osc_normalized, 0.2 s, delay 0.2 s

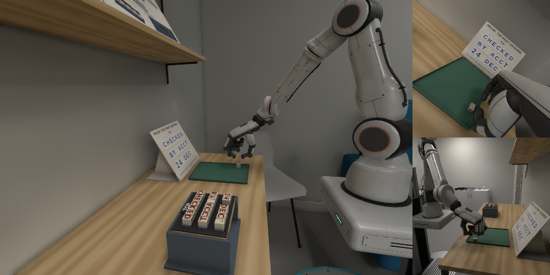R 499 -266 42, 6 0 -100, 99 8 6, 9, tips 24 45 155, 25 89 157, 9 62 105, -14 57 94, -30 55 84. Base. Camera 418 679 379, 24 -94 -24, -97 -24 -3

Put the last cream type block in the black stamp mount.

[-0.003, 0.007, -0.004, 0.000, 0.000, 0.000, 0.87, 0.000, 0.000, 0.000, 0.000, 0.000, 0.000, 0.000, 0.000, 0.000, 0.000, 0.000, 0.000, 0.000, 0.000, 0.000, 0.000, 0.000, 0.000]
